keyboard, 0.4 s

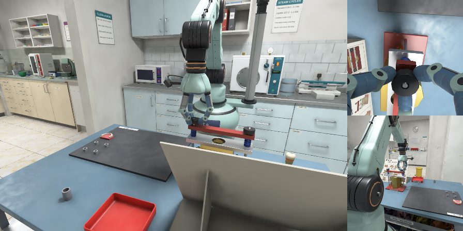R 66 198 537, 0 100 -1, 75 1 66, 25, tips 0 -21 146, 18 9 145, -18 10 146. Base. Camera 1262, 0 32 95, 100 0 0

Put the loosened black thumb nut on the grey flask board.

> a1 s1 q13 x15 thumb 0 -2 1 index 2 2 1 middle -2 1 1
